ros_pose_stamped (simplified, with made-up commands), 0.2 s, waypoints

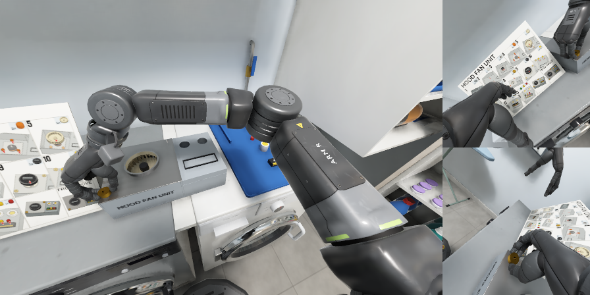R 419 159 111, 0 -1 -100, -11 99 -1, 18, tips 14 31 124, 24 64 125, 6 63 125, -10 40 60, -21 40 54. L 332 422 204, 0 0 -100, -100 9 0, 96, tips 15 12 123, 21 -106 124, 4 -106 125, -13 -107 122, -28 -104 102. Base. Head -20 35. Camera 143 -28 444, 69 -28 -67, -34 -94 5
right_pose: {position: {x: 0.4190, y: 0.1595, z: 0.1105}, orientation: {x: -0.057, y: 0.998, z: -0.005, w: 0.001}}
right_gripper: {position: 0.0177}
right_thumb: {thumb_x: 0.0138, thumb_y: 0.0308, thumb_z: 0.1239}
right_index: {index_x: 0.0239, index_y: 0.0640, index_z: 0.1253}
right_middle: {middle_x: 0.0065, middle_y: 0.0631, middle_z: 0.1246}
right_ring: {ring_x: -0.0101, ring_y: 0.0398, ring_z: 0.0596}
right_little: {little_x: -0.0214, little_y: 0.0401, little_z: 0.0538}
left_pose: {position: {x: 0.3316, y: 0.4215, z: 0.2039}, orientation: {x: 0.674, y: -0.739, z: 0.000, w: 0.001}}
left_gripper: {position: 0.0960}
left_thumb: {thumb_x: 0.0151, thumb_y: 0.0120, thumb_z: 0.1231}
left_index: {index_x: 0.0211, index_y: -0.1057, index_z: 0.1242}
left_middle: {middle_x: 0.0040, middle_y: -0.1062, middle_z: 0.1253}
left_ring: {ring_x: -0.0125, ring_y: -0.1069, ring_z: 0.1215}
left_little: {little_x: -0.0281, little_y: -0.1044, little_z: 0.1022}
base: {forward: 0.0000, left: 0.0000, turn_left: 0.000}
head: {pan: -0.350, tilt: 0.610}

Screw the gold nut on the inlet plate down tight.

right_pose: {position: {x: 0.4174, y: 0.1594, z: 0.1113}, orientation: {x: 0.148, y: 0.989, z: 0.000, w: -0.003}}
right_gripper: {position: 0.0032}
right_thumb: {thumb_x: 0.0156, thumb_y: 0.0398, thumb_z: 0.1220}
right_index: {index_x: 0.0229, index_y: 0.0581, index_z: 0.1240}
right_middle: {middle_x: 0.0064, middle_y: 0.0596, middle_z: 0.1235}
right_ring: {ring_x: -0.0101, ring_y: 0.0410, ring_z: 0.0574}
right_little: {little_x: -0.0211, little_y: 0.0402, little_z: 0.0524}
left_pose: {position: {x: 0.3316, y: 0.4217, z: 0.2039}, orientation: {x: 0.674, y: -0.739, z: 0.001, w: 0.000}}
